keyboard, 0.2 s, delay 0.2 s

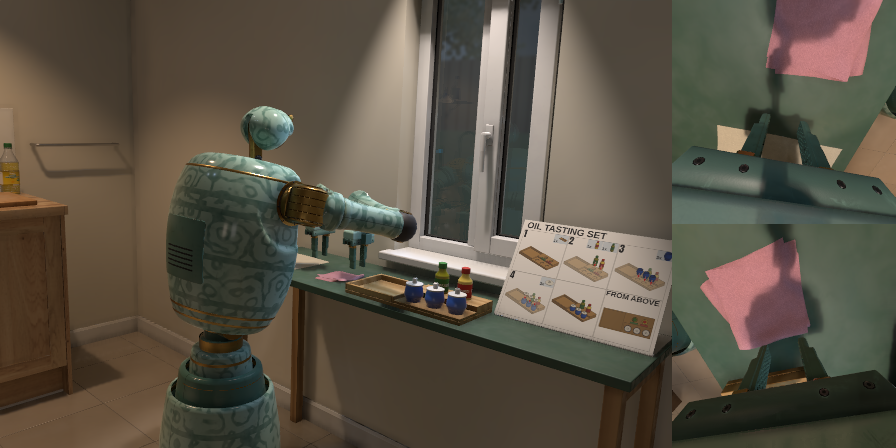R 89 476 1955, -1 100 0, 70 0 71, 39. L -44 472 2085, 0 100 1, -70 1 -72, 39. Base. Camera 1314, 1 17 99, 100 -3 0

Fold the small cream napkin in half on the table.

B 0 45 0.0
